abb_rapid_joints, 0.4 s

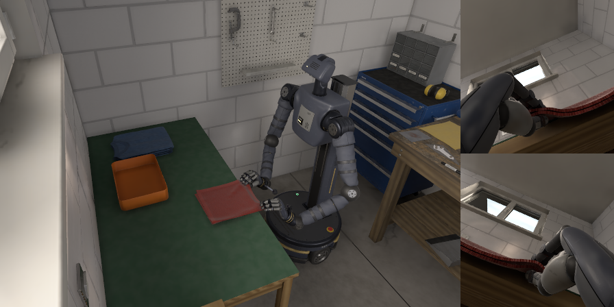R joints 20 1 -63 61 46 70 -38, 531 90 171, 95 30 9, -9 0 100, 2, tips 16 30 124, 21 47 124, 5 47 125, -13 47 121, -28 49 109. L joints 3 36 -29 74 29 70 7, 527 271 172, 92 -38 8, 9 0 -100, 3, tips 15 -33 125, 21 -51 126, 4 -51 126, -12 -47 122, -27 -49 109. Torso joints 615. Base. Camera 1189 1293 1333, -35 -74 -58, -91 42 1
T_ROB_R: MoveAbsJ [19.6,0.7,-62.7,60.6,46.3,70.0,-38.3], vmax, fine, tool0;
T_ROB_R: g_MoveTo 2.0;
T_ROB_R: Set_thumb [16.4,29.7,123.5];
T_ROB_R: Set_index [20.8,46.7,124.4];
T_ROB_R: Set_middle [5.4,46.8,125.3];
T_ROB_R: Set_ring [-13.0,47.2,121.3];
T_ROB_R: Set_little [-28.1,49.1,109.3];
T_ROB_L: MoveAbsJ [2.7,36.1,-29.1,73.8,29.3,69.7,7.2], vmax, fine, tool0;
T_ROB_L: g_MoveTo 2.8;
T_ROB_L: Set_thumb [14.9,-33.1,125.4];
T_ROB_L: Set_index [21.0,-50.8,125.7];
T_ROB_L: Set_middle [3.8,-51.2,125.7];
T_ROB_L: Set_ring [-12.3,-46.5,122.0];
T_ROB_L: Set_little [-27.1,-48.8,109.2];
Set_torso [614.8];
Set_base [0.0,0.0,0.0];

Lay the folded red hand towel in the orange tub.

T_ROB_R: MoveAbsJ [20.1,0.7,-63.6,59.7,47.1,70.9,-38.2], vmax, fine, tool0;
T_ROB_R: g_MoveTo 0.0;
T_ROB_R: Set_thumb [18.5,59.8,111.4];
T_ROB_R: Set_index [18.1,30.3,115.6];
T_ROB_R: Set_middle [5.0,37.4,120.0];
T_ROB_R: Set_ring [-12.9,47.7,121.1];
T_ROB_R: Set_little [-28.0,49.0,109.3];
T_ROB_L: MoveAbsJ [3.2,36.1,-30.2,72.7,29.8,70.7,7.0], vmax, fine, tool0;
T_ROB_L: g_MoveTo 0.0;
T_ROB_L: Set_thumb [18.9,-71.1,108.4];
T_ROB_L: Set_index [19.0,-30.8,116.7];
T_ROB_L: Set_middle [4.8,-42.2,120.7];
T_ROB_L: Set_ring [-12.3,-46.4,121.9];
T_ROB_L: Set_little [-27.0,-48.7,109.2];
Set_torso [630.2];
Set_base [0.2,0.0,0.0];
